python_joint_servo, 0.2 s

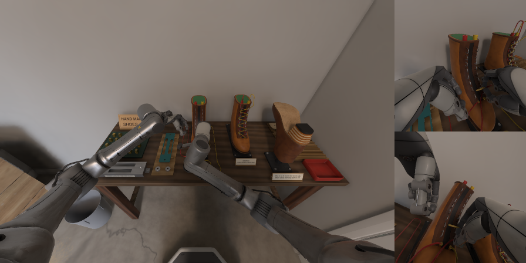R joints 31 9 -49 99 -40 -80 71, 678 -25 127, 61 -8 -79, 76 -19 62, 0, tips 18 43 123, 19 59 125, 7 49 68, -11 46 60. L joints 42 36 -37 106 53 -63 58, 678 61 132, -15 -57 -81, -98 19 5, 6, tips 17 -35 122, 19 -67 124, 7 -47 80, -11 -43 72. Torso joints 673. Base. Head 0 42. Camera 139 1 618, 74 0 -67, 0 -100 0
right.servo_j([0.545, 0.164, -0.855, 1.724, -0.690, -1.398, 1.245])
right.gripper.move(0.000)
right.move_thumb(0.018, 0.043, 0.123)
right.move_index(0.019, 0.059, 0.125)
right.move_middle(0.007, 0.049, 0.068)
right.move_ring(-0.011, 0.046, 0.060)
left.servo_j([0.728, 0.632, -0.643, 1.845, 0.930, -1.102, 1.009])
left.gripper.move(0.006)
left.move_thumb(0.017, -0.035, 0.122)
left.move_index(0.019, -0.067, 0.124)
left.move_middle(0.007, -0.047, 0.080)
left.move_ring(-0.011, -0.043, 0.072)
torso.move(0.673)
base.move(0.000, 0.000, 0.000)
head.move(0.000, 0.732)

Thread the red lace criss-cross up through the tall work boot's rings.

right.servo_j([0.546, 0.166, -0.853, 1.724, -0.688, -1.395, 1.244])
right.move_thumb(0.019, 0.051, 0.120)
right.move_index(0.021, 0.052, 0.122)
right.move_ring(-0.011, 0.046, 0.061)
left.servo_j([0.729, 0.630, -0.645, 1.844, 0.927, -1.102, 1.010])
left.move_thumb(0.018, -0.034, 0.123)
